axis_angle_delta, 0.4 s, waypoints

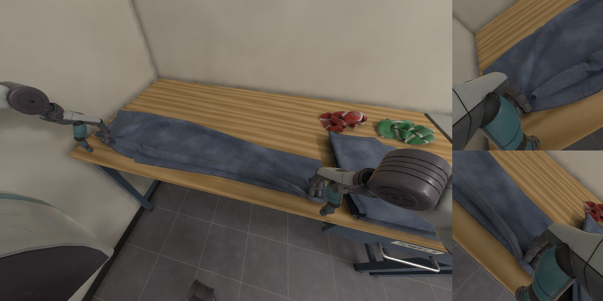R 526 -162 837, -24 -10 -97, 90 35 -26, 50, tips 21 23 153, 30 94 154, 6 93 155. L 389 722 839, -26 -4 -97, -95 -17 26, 50, tips 22 -22 153, 30 -93 155, 6 -93 154. Base. Head 25 50. Camera 225 33 1319, 58 27 -77, 42 -91 0

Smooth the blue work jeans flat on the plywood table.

right position: 0.2 -0.5 -0.1; rotation: 0.01 0.01 1.00 7.9; gripper: 5.0; thumb: 0.0 0.0 0.0; index: 0.0 -0.1 0.1; middle: 0.0 0.0 0.0
left position: 0.0 0.0 0.0; rotation: -0.27 -0.47 -0.84 0.2; gripper: 5.1; thumb: 0.0 0.0 -0.1; index: 0.0 0.0 -0.1; middle: 0.0 0.0 0.0
base: 0.0 0.0 0.0
